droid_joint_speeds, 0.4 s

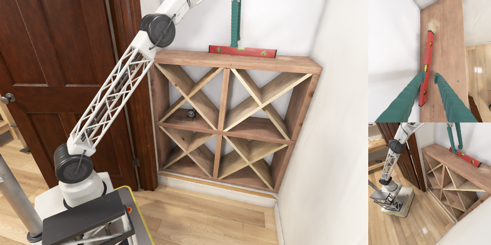R joints 87 38 26 15 92 -121, 214 -1064 1256, 28 -37 -89, -53 71 -46, 44. Torso joints 204. Camera -794 -103 1447, 74 -43 -51, -50 -87 0

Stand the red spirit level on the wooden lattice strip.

[-0.02, 0.10, -0.20, 0.00, 0.07, 0.05, 0.77, 0.000]
